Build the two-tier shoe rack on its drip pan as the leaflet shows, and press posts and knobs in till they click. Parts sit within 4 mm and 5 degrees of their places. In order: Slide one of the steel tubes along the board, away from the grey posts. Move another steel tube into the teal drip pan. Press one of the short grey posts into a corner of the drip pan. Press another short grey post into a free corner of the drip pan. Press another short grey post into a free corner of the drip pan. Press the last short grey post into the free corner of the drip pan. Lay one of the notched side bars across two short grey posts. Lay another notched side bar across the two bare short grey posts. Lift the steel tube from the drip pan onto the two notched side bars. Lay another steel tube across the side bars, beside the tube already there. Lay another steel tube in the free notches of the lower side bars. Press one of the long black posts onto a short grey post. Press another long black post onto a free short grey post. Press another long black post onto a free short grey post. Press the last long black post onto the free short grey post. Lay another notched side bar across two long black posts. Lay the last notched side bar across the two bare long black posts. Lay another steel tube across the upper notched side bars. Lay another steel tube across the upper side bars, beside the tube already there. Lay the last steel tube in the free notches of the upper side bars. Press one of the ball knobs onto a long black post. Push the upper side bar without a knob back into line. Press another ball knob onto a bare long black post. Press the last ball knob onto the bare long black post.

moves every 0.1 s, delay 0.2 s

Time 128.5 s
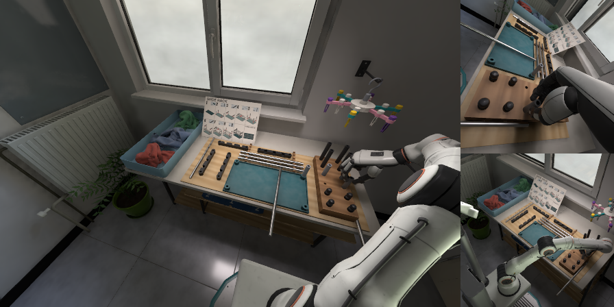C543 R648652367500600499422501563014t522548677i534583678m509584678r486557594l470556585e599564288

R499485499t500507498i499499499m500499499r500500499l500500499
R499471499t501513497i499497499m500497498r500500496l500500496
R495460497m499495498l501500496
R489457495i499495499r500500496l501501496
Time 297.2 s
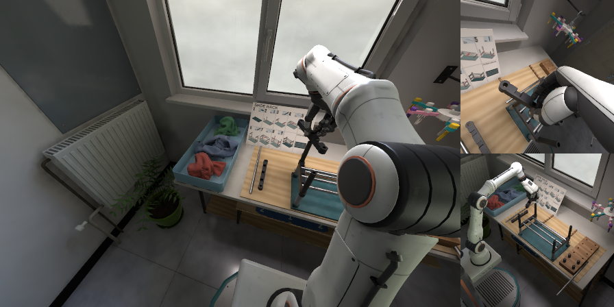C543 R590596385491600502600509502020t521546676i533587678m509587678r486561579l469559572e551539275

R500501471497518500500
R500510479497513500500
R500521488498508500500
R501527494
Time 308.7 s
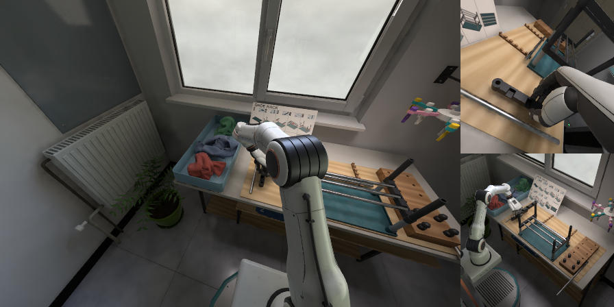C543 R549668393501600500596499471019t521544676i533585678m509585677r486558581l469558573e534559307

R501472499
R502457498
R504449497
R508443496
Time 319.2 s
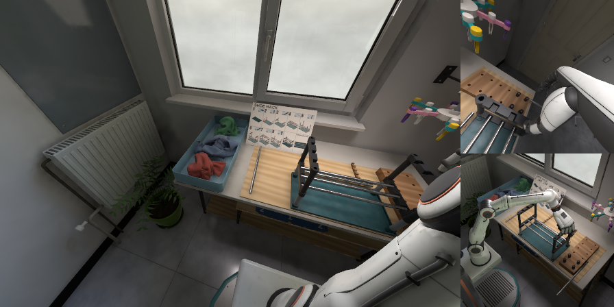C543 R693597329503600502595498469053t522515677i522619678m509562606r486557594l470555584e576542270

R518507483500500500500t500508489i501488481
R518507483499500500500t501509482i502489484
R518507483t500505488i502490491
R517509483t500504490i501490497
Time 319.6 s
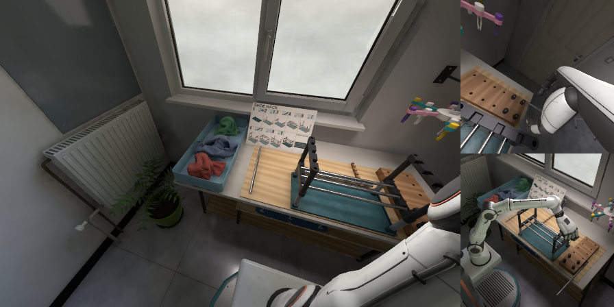C543 R701600322501600502595499470032t523528665i523601659m509562606r486557594l470555584e581544269

R517509483t501508494i501494499
R517510484t502511496i501495500
R517511484499499499500t502509499i501496500
R516513484t501506500i500497500
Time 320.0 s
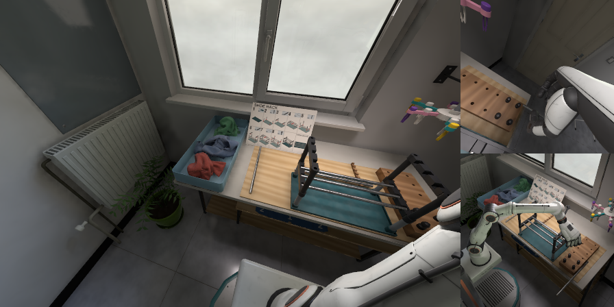C543 R709605315501600501595499470018t524537655i525592657m509562606r486557594l470555584e585545268

R515514485499500500500t500501500
R514515486t500501500
R514516486t500502500
R513517487t500502499i500496499m500500499r500500499l500500499
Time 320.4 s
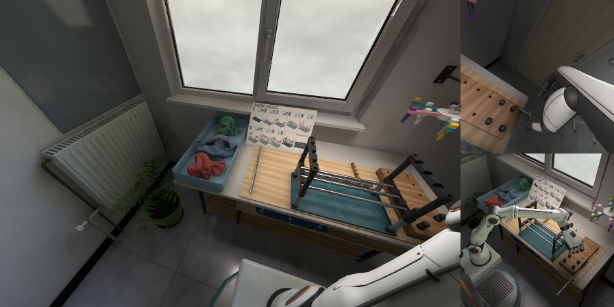C543 R716611308500600500596500471012t524542655i525589657m509562606r486557594l470555584e590548268

R512518488t500502500i500499500m499500500r500500501l500500501
R511519489t500503499i500497499m500500499r500500499l500500499
R510521489t500501500i500501500m500500501r500500501l501500500
R509521490500500500500
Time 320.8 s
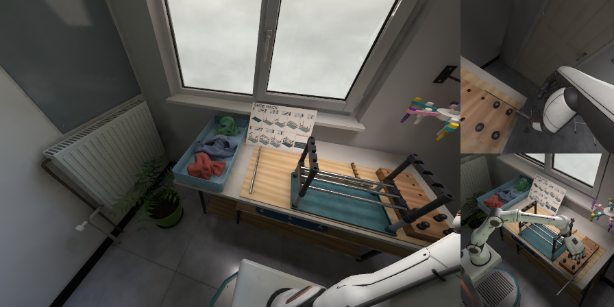C543 R722620303500600500596500471008t524545654i525588656m509561605r486557594l470555585e594550267

R508522492l500500501
R507522492
R506523493499500499500
R505524494
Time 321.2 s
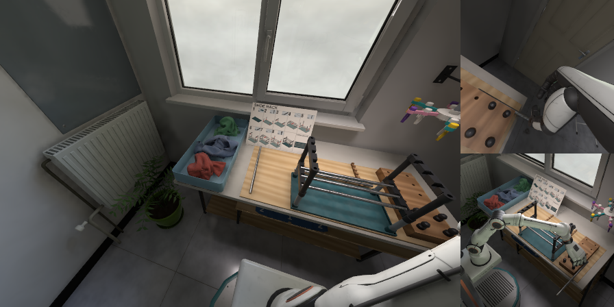C543 R726630300500600500596500471008t524545654i525589656m509561606r486557594l470555585e598553267

R504524496
R503524496
R501525496
R501524497
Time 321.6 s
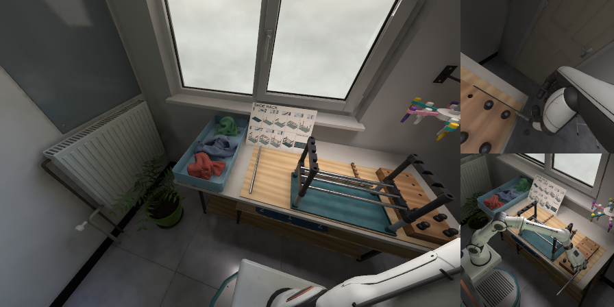C543 R729641298500600499596500472008t524545654i525589656m509561606r486557594l469555585e601555267

R501524498
R500525499
R499525499
R499526499
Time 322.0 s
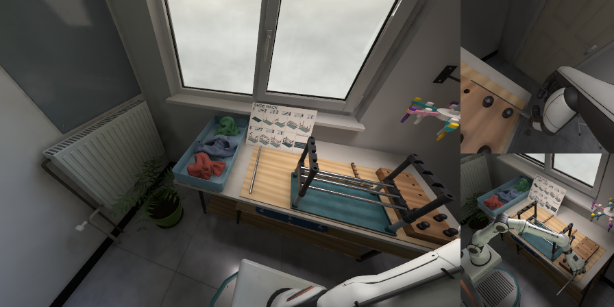C543 R730653297500600499596500472008t524545654i525589656m509561606r486557594l469555585e604558268

R499526500500499500500
R499525500
R498525499
R498524499
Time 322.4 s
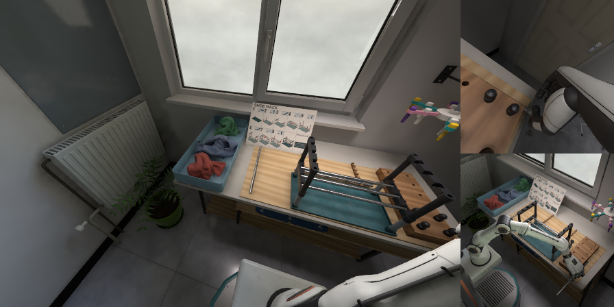C543 R730665297500600499596500473008t524545654i525589656m509561606r486557594l469555585e607561269

R499522500
R499519500
R499510500
hold
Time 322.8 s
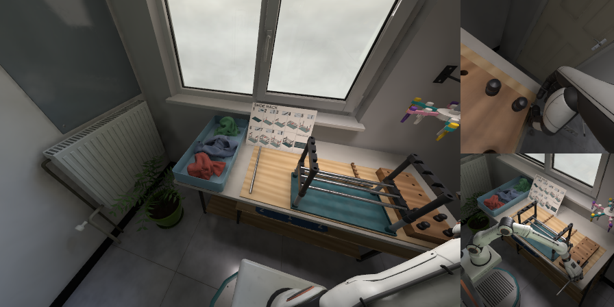C543 R729675297500600499596500473008t524545654i525589656m509561606r486557594l469555585e609564270

hold
hold
hold
R499507500
R499514500
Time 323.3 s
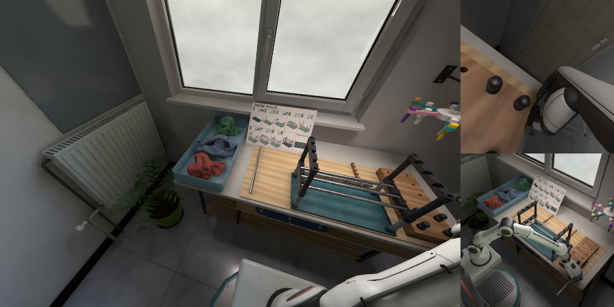C543 R729676297500600499596500473008t524545654i525589656m509561606r486557594l469555585e610565270

R499516500500501500500
R499510500
R499505500
hold
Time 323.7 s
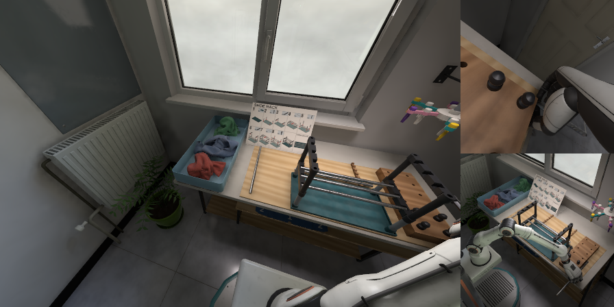C543 R729682297500600499596500472008t524545654i525589656m509561606r486557594l469555585e612567271

hold
hold
Ri499501501
hold
Ri499501502
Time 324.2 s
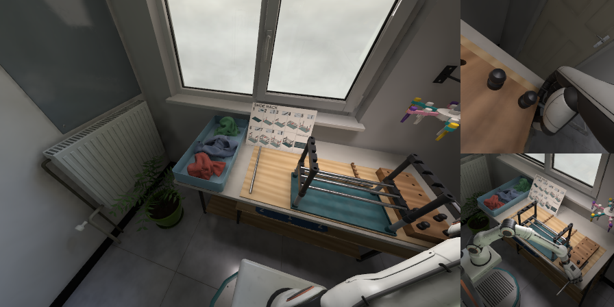C543 R730682297500600499596500472008t524545654i525588656m509561606r486557594l469555585e612567271

hold
Rt500503500i500499501
Rt500505501i500496501
R498501501t500504500i501495500
Rt500503500
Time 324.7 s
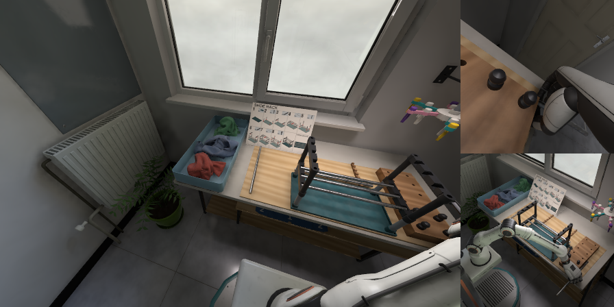C543 R730682297500600499596499472005t524548655i525587656m509561606r486557594l469555585e612567271

Rt500503500i501495500
Rt500499500i499500500
Rt500503498i500496498m500500498r500500498l501500498
Rt501508495i501491495m500500495r500500496l501501496
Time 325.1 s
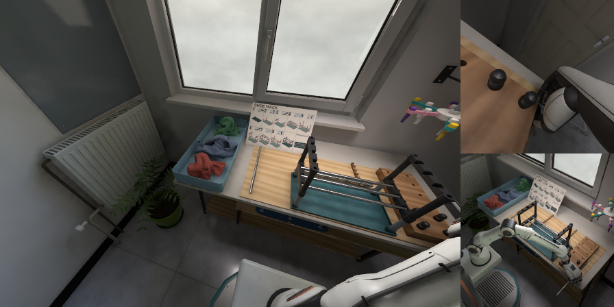C543 R730682298500600499596499472001t524550655i526584657m509561606r486557594l469555585e612567271

R499500500t502513493i503487493r500500496
R499497500i502488494m500500495r500500496l501501496
R499493500t501513495i502488495m500500495r500500496l501501497
R499489500m500500496r500500496l501501497
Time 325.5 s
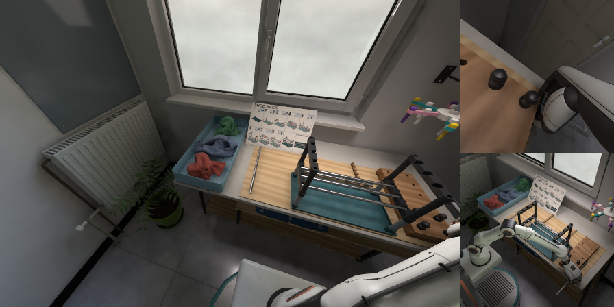C543 R729682298500600499596500472000t525551653i526582655m509561600r486557590l470557580e612567271

R499488500m500500496r500501496l500501497
R499487499m500500496r500501496l500500497
R499487499m500500496r499501496l500501497
R499491500m500501496r499501496l500501497
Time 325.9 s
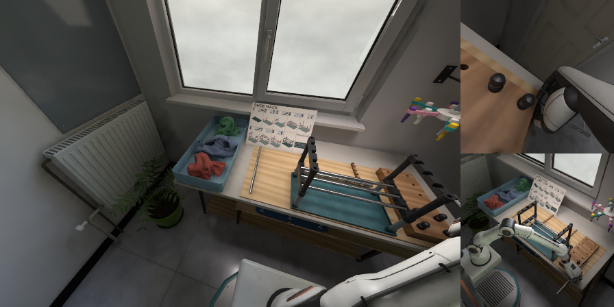C543 R729678298500600499596500472000t525552654i526582656m509562594r486558584l470558576e610566271

R499496500
Rm500502498r500502498l500501498
hold
hold
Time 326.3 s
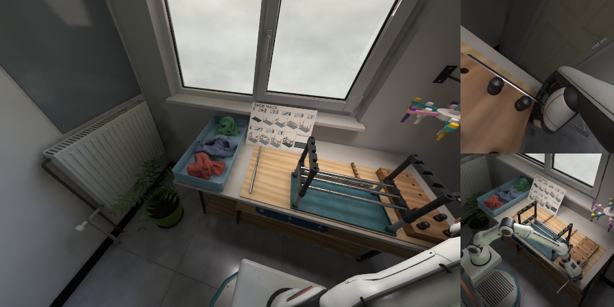C543 R729676298500600499596500472000t525552654i526582656m509563590r486559580l469559573e610565270

R499488499m500500499r499502499
R499476500
R498463500
R497456501500499500500
R495446502500497500500
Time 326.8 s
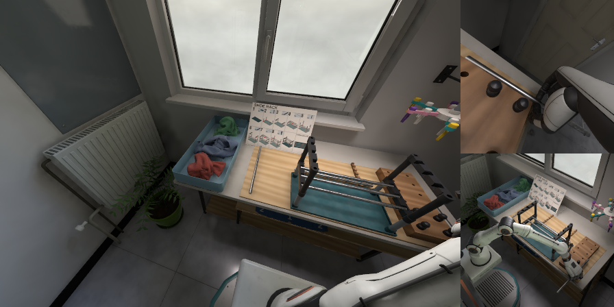C543 R729669298500600499596500472000t524552654i526582656m509564589r485561579l469560572e607562269

R491443503500496500500
R487443505500495500500
R483445507500493501500
R479446509500490501500
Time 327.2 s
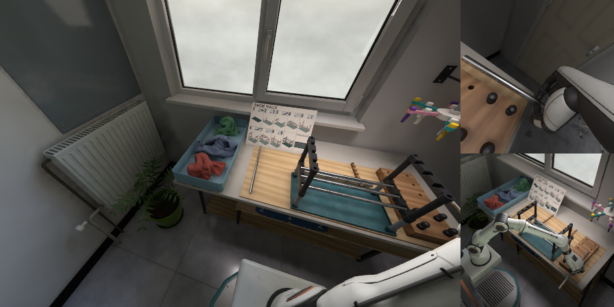C543 R727647299501600499597499476000t524552654i526582656m509564589r485561579l469560572e599553267

R475447511500489501500
R471451513500487501500
R468453515500485500500
R464455516501483500500
